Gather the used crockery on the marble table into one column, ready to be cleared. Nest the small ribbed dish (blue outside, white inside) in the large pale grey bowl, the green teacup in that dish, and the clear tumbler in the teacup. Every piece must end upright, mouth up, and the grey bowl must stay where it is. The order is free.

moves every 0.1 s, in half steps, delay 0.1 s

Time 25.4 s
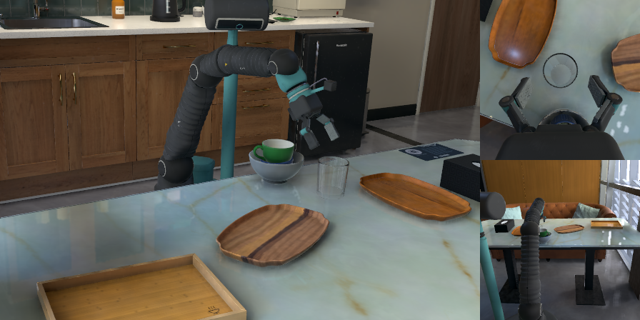C519 R560614629549579463441500419096e478589728

hold
R510526491
R521550482
R524560479
R520552484
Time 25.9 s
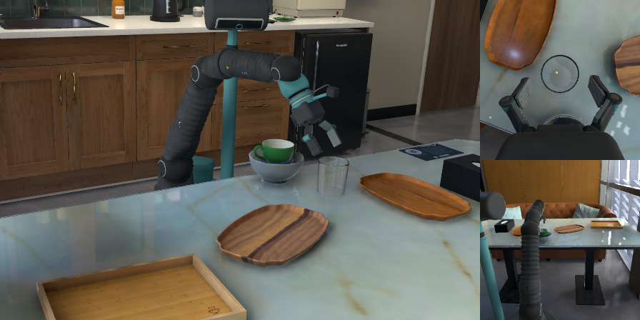C519 R562619627549579463441500419096e479591726

R516544489
R513534492
R506516496
hold
hold
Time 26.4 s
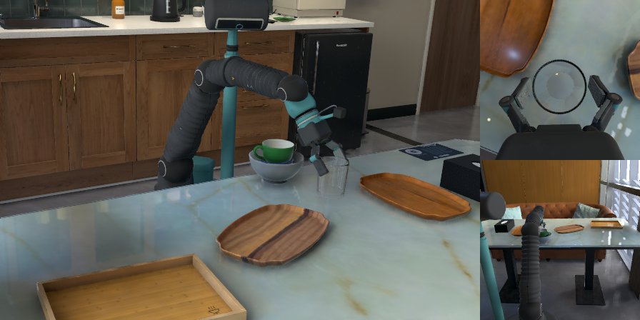C519 R566630624549579463441500419096e482593724

R500498500500500500467
hold
hold
R499500502
hold
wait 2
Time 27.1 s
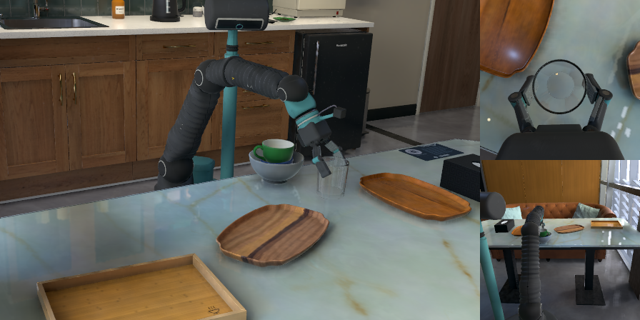C519 R566629624549579463441500419078e482593724

hold
hold
hold
R498470499
R497438501
R494410504501498498500
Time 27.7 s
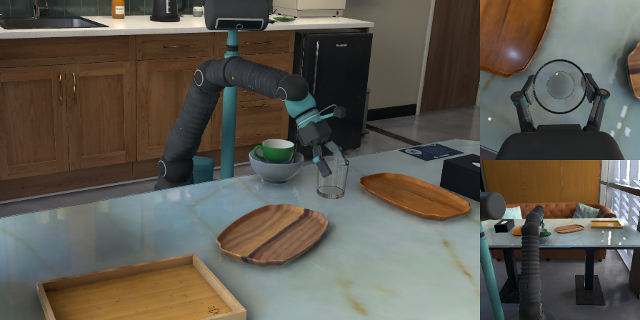C519 R566628624549579463441500419078e482593724

R489400509501496498500
R475398517
R464404526
R447422537
R432442547
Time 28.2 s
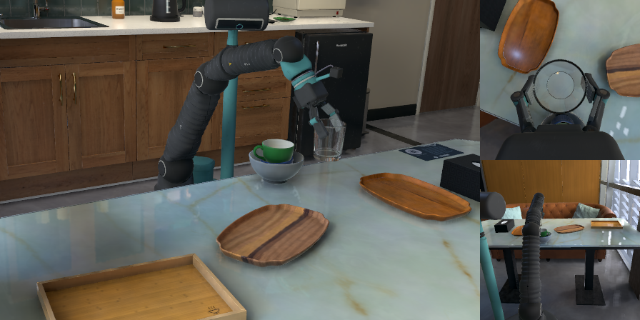C519 R561603628550579464442500418077e481593722

R419466557
R416488560
R418504561501502503500
R425514555501504503500
R442526542
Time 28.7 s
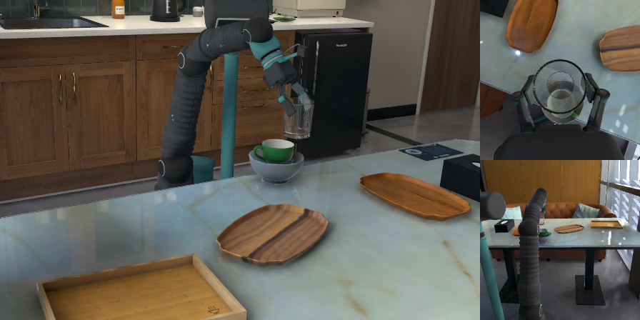C519 R541595642550578464442500419077e466582742

R464532526
R484522511
hold
hold
hold
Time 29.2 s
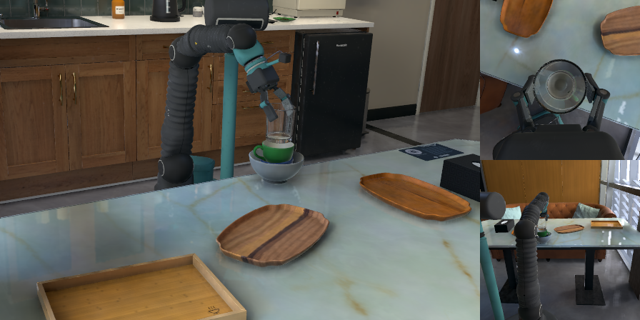C519 R532601648550579464441500419077e459579752

R500522500
R499544502
R497546501
R497536501
R500528500
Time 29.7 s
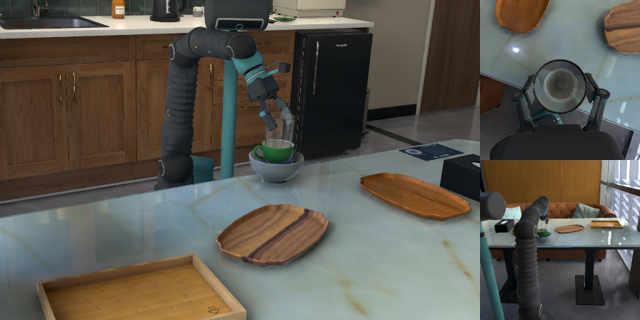C519 R532608648550579464441500419077e458579754

R500520500
R500510500
hold
hold
R500504500500500500519
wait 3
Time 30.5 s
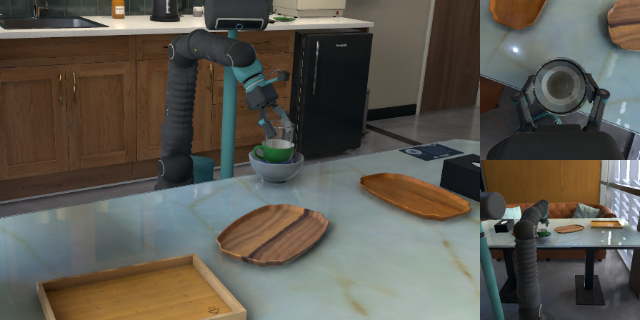C519 R532613648550579463441500419078e458579754

R500502500
hold
hold
hold
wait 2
R486472510
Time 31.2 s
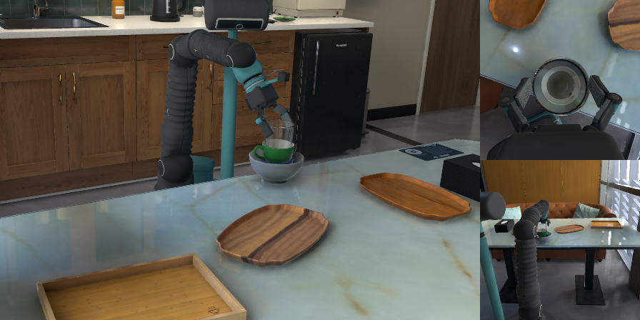C519 R532613648550579463441500419096e458579754

R472444520
R458426530
R452428535
R447426539
R447430539
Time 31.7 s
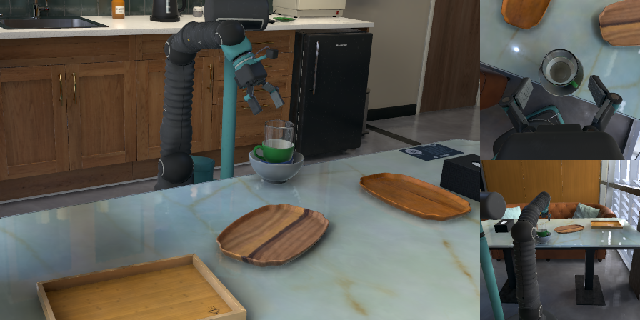C519 R523598655550579463441500419096e454578760

R452442535
R461456529
R477476518
R492490506
hold
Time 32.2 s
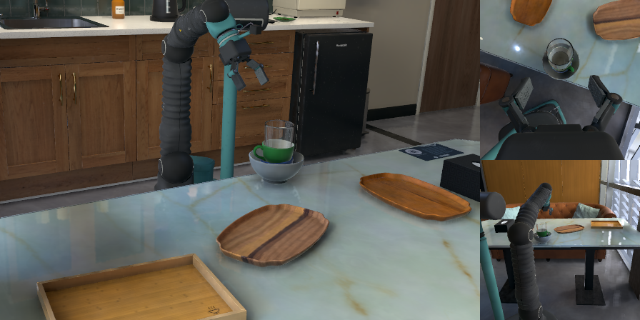C519 R513586663550579463441500419096e451578767

hold
hold
hold
hold
hold
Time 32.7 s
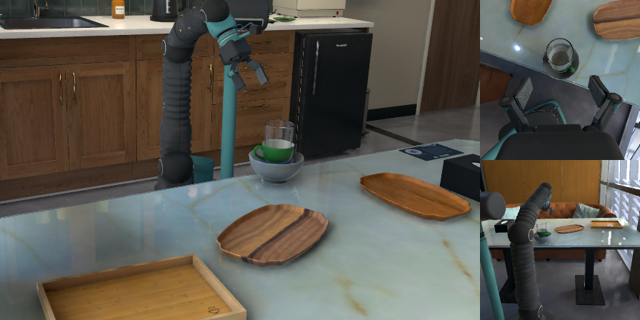C519 R513586663550579463441500419096e451578766

hold
hold
hold
hold
hold
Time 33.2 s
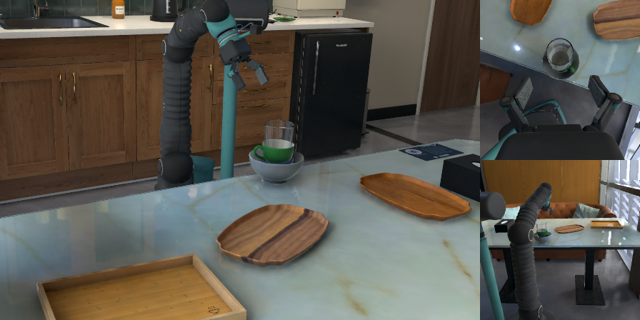C519 R513586663550579463441500419096e451578766

done
